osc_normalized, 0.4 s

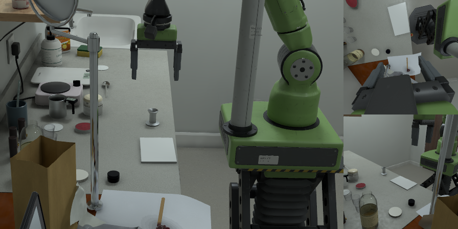R -27 375 282, 0 0 -100, 0 -100 0, 94. Camera -1376 409 774, 91 -5 -41, -4 -100 5

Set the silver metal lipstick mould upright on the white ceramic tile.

[0.138, 0.005, -0.057, 0.000, 0.000, 0.000, -1.00]
